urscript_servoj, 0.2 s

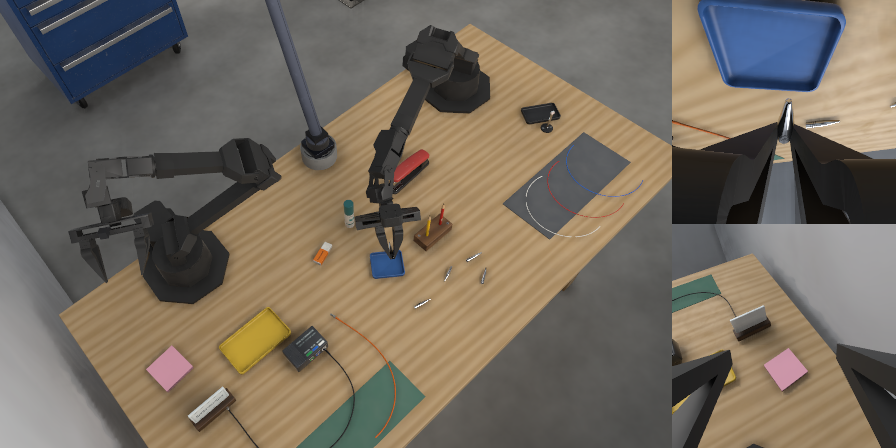R joints -111 -60 131 50 98 105, 178 -591 292, 68 -34 -65, -42 -91 3, 66. L joints 66 42 66 -36 43 55, 396 -80 69, 59 -33 -74, 51 86 3, 7. Camera 871 -546 1265, -44 30 -85, 62 78 -5
servoj([-1.9383, -1.0396, 2.2940, 0.8674, 1.7091, 1.8275]) # right
rq_move(0) # right
servoj([1.1509, 0.7296, 1.1501, -0.6360, 0.7440, 0.9630]) # left
rq_move(226) # left

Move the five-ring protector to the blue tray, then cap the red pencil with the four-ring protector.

servoj([1.1548, 0.7818, 1.1215, -0.6470, 0.7214, 1.0039]) # left
rq_move(242) # left
